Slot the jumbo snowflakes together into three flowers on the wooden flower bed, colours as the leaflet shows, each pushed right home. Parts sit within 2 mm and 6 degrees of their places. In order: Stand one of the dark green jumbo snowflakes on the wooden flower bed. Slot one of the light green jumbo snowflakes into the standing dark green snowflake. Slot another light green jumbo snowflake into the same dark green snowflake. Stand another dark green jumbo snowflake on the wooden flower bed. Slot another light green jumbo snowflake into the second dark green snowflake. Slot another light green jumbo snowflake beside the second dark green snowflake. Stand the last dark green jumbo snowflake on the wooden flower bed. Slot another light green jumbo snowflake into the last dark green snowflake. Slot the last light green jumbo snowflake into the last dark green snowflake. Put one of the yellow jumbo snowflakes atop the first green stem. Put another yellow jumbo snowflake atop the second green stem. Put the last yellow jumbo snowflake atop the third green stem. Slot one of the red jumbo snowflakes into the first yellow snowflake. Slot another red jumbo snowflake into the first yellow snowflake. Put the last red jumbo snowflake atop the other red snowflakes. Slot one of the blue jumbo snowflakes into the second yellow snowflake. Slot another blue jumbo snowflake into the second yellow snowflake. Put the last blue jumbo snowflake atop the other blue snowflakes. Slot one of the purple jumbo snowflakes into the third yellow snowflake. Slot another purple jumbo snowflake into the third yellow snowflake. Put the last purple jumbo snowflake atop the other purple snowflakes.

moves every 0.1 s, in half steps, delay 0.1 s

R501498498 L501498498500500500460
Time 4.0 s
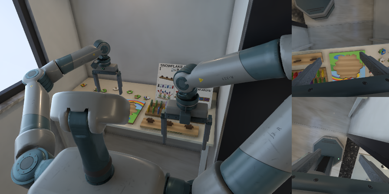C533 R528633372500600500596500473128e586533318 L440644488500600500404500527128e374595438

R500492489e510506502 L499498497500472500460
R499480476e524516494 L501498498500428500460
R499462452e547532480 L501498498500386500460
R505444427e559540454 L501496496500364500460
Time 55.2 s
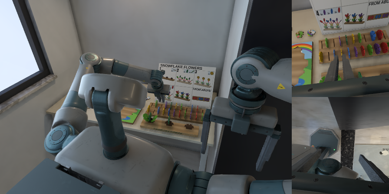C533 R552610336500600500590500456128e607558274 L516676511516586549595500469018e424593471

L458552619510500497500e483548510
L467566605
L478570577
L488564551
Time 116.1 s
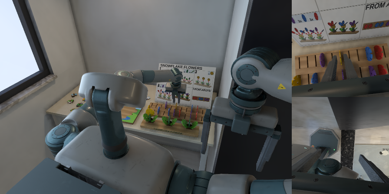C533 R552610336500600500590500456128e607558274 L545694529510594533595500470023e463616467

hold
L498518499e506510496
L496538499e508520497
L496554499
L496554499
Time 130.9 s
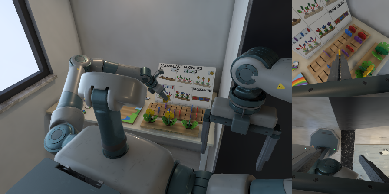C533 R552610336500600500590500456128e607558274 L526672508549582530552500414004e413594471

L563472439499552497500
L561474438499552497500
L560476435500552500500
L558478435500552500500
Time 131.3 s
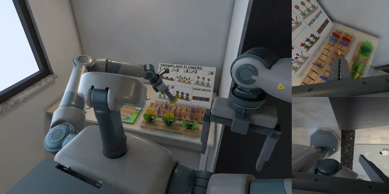C533 R552610336500600500590500456128e607557274 L536668498555582515525500403004e417595472

L557482432500552500500
L555484431501552498500
L555488427499552497500
L553498424501550498500
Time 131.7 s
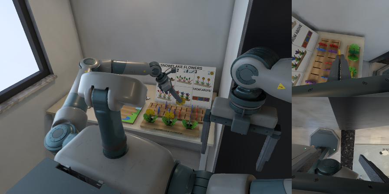C533 R552610336500600500590500456128e607558274 L546666488557582498497500400004e424600473

L550510421500544500500
L542532431500530500500
L530550445e539528500
L516552465e519526501
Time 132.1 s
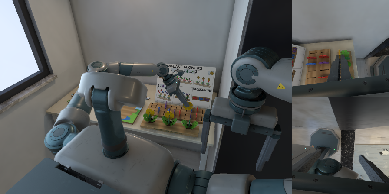C533 R552610336500600500590500456128e607558274 L554667476555582484472500404004e433605473

L505546483e510524502
L498532493e506520502
L496522499e504514501
L498512499e502510501
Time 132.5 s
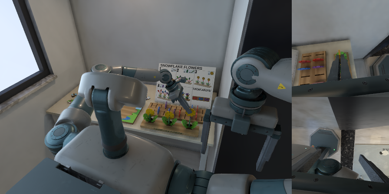C533 R552610336500600500590500456128e607557274 L557675472554582483470500405004e436608474

Le506506500
hold
hold
hold
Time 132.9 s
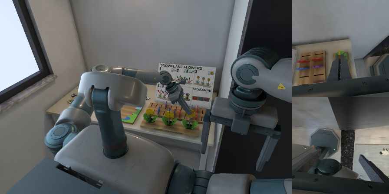C533 R552610336500600500590500456128e607557274 L557677472554582483470500405004e436609474

L498506499
L500516500
L500528500
L499532502
L497532501
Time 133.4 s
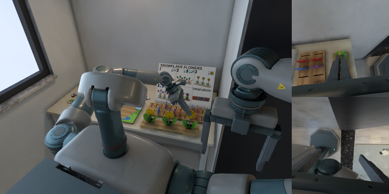C533 R552610336500600500590500456128e607557274 L557679472554582483470500405004e437611474

L498530499
L496522499
hold
hold
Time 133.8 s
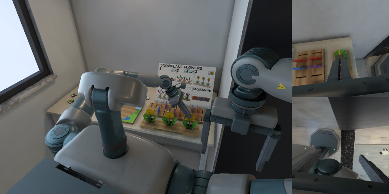C533 R552610336500600500590500456128e607557274 L557684472555582483470500405004e437614474

L498502499
hold
hold
L498506499
L498512499
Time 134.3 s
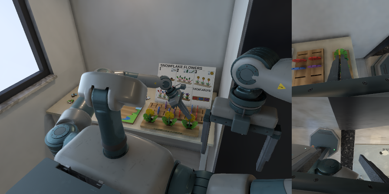C533 R552610336500600500590500456128e607557274 L557685472555582483470500405004e437614474

L498514499
hold
hold
L498502499
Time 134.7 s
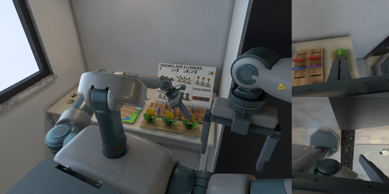C533 R552610336500600500590500456128e607557274 L557686472555582483470500405004e437615474

L498500499500502500514
L498498499500502500509
hold
hold
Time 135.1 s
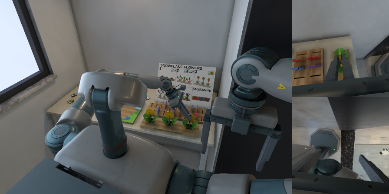C533 R552610336500600500590500456128e607558274 L557686472555582482469500405013e437615474

hold
L496496499
L496492499
L496470499
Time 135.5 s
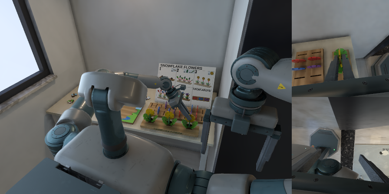C533 R552610336500600500590500456128e607557274 L557686472555582482469500405013e437615474

L496444499500498500500
L492424499499490502500
L485420500499480504500e490430494
L477438508498468506500
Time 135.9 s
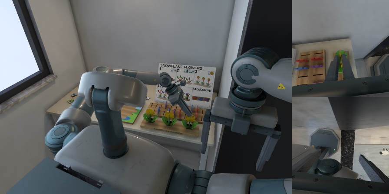C533 R552610336500600500590500456128e607557274 L557678472555582483471500404013e436611474

L473460519497460507500
L473484530495454507500
L475496537495452507500
L478504541495452507500
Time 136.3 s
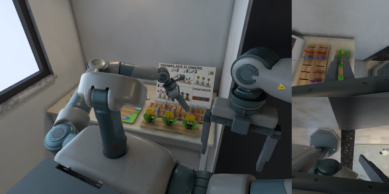C533 R552610336500600500590500456128e607558274 L553672476554584494493497400013e433600472

L479506541497452507500
L484510541496452509500
L486510542496452509500
L488512542496452509500
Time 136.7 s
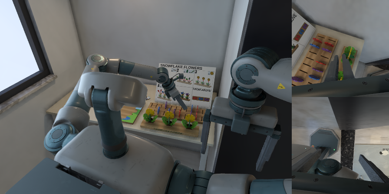C533 R552610336500600500590500456128e607558274 L550673482550586506520495402013e433594471

L489512543497452507510
L489514543497452507500e537474487
L489514543497452507500
L492514542497452507500
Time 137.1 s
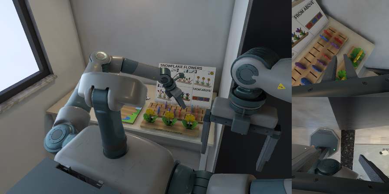C533 R552610336500600500590500456128e607557274 L549676489543589516545494411023e438590469

L492516542497452507500
L493518540497452507500
L495518541497452507500
L493520540496452509500
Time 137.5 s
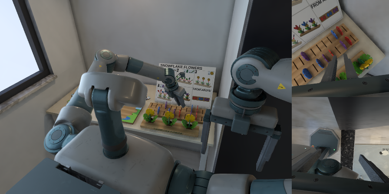C533 R552610336500600500590500456128e607557274 L548678496534591525568495426023e445588467

L495522539496452509500
L496524537496452509500
L498528533497452507500
L497530529497452507500
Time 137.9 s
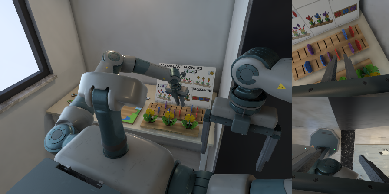C533 R552610336500600500590500456128e607557274 L547682503522593530585497447023e453589466

L498532527498456506500
L498540521498468506500
L498548516
L497542512
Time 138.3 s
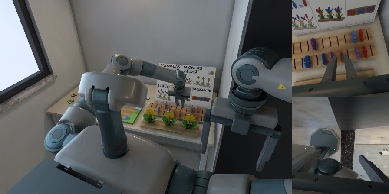C533 R552610336500600500590500456128e607557274 L548688507512594532595499468023e462593464

L498530506502498501500
L497514501
hold
hold
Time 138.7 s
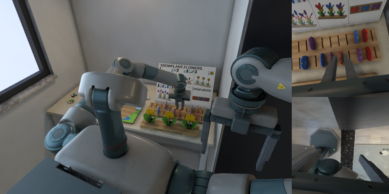C533 R552610336500600500590500456128e607557274 L548693508510594532595500469023e465597464

hold
hold
L496518499
L496538500
L496554500e501550509
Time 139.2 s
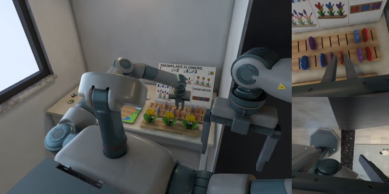C533 R552610336500600500590500456128e607557274 L548695508510594532595500469023e465597464

L497554501e503554510
L498540499
L498524499
hold
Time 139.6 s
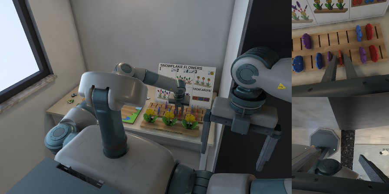C533 R552610336500600500590500456128e607557274 L547703508510594532595500469023e465604465

hold
L498500499
L498500499500500500478
hold
hold
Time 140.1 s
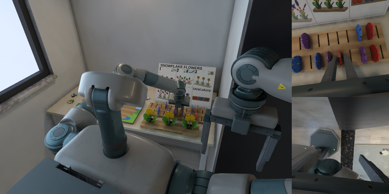C533 R552610336500600500590500456128e607557274 L548704508510594532595500469018e465606465

hold
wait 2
L496476499
L494452498
L480420496
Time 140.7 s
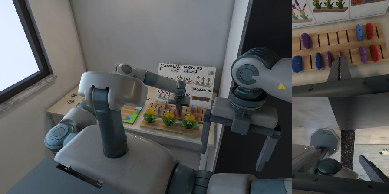C533 R552610336500600500590500456128e607557274 L547703508510594533595500469004e465606465

L459402495499500497500
L428404493495500485500
L400416491491500473500
L382430488487500463500e301456529
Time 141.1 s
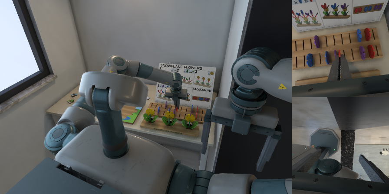C533 R552610336500600500590500456128e607557274 L541689508514594532595497469004e457596466

L373438484485500457500e281476521
L372442482483502455500e273496507
L370446481483502455500
L370448481482502452500
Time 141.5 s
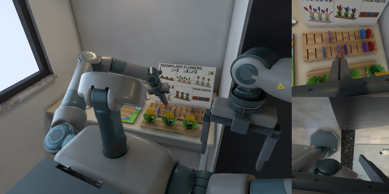C533 R552610336500600500590500456128e607558274 L521679506535590525592473470004e424590470

L370448481482500452500
L368450480482500452500
L368452480484500453500
L367458478485502456500
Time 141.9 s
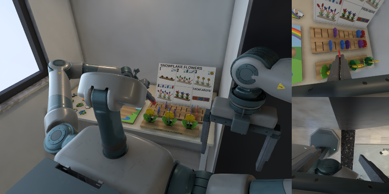C533 R552610336500600500590500456128e607558274 L501671503557580517581448474004e387596466

L375468474486502458500e337576417
L413494470490502470500
L458518471
L498534473
